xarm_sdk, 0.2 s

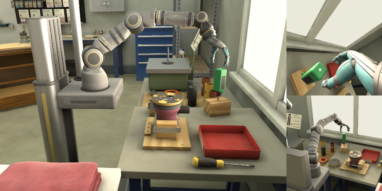R 661 -49 262, 4 -3 -100, 61 -79 5, 64, tips 13 1 104, 17 78 105, 3 78 106. Base. Camera 397 -1211 521, -7 94 -34, 100 7 -2
arm.set_servo_cartesian([661.1, -48.9, 261.8, 177.3, -0.7, 37.9])
arm.set_gripper_position(680)
arm.move_thumb(12.9, 0.8, 104.4)
arm.move_index(17.3, 78.0, 105.4)
arm.move_middle(2.9, 77.8, 105.6)
base.move(0.0, 0.0, 0.0)

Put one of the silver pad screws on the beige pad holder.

arm.set_servo_cartesian([615.1, -89.8, 290.7, 177.2, -0.5, 40.7])
arm.set_gripper_position(683)
arm.move_thumb(12.8, 0.7, 104.4)
arm.move_index(17.3, 77.8, 105.5)
arm.move_middle(3.0, 78.0, 105.6)
